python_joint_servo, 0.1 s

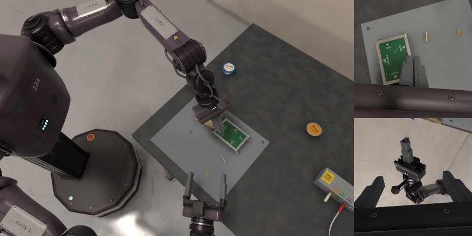R joints 73 27 -70 34 -74 72 164, 635 -104 121, 0 100 1, -91 0 -42, 96. L joints 100 32 -100 80 -54 4 87, 666 69 102, 42 -35 -84, -79 -60 -14, 0. Torso joints 608. Camera 594 -269 859, -10 43 -90, 99 15 -3
right.servo_j([1.267, 0.464, -1.216, 0.585, -1.288, 1.252, 2.859])
right.gripper.move(0.096)
left.servo_j([1.753, 0.550, -1.740, 1.401, -0.947, 0.061, 1.522])
left.gripper.move(0.000)
torso.move(0.608)

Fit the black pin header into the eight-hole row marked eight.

right.servo_j([1.280, 0.474, -1.254, 0.585, -1.272, 1.282, 2.868])
right.gripper.move(0.098)
left.servo_j([1.696, 0.501, -1.716, 1.293, -0.984, 0.030, 1.689])
